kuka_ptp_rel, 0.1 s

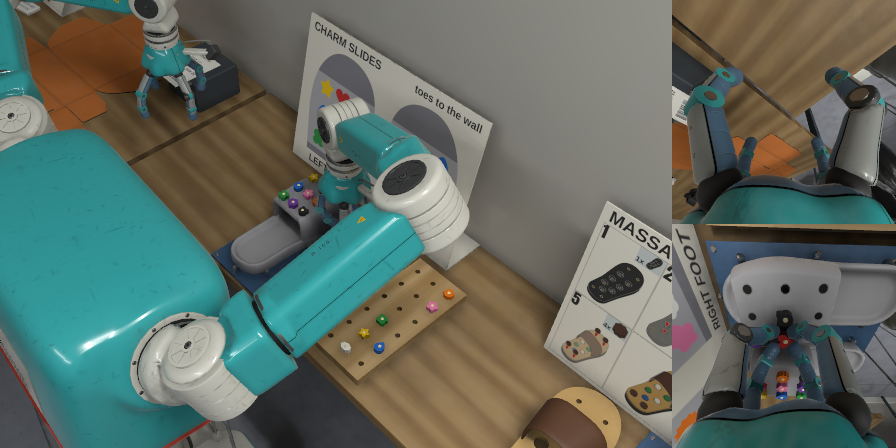R joints 113 35 -98 96 -67 70 117, 436 -46 90, 0 0 -100, -76 65 0, 17, tips 0 -16 123, 14 0 122, 0 15 123, -16 0 122. L joints 104 97 -87 128 -69 86 -36, 346 350 157, -1 0 -100, 6 -100 0, 109, tips 0 61 123, 61 0 123, 0 -61 123, -61 0 123. Torso joints 357. Base. Camera -151 -773 1075, 42 54 -73, 78 -62 -1

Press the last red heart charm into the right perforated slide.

R: GRIP(28.2)
L: GRIP(108.2)
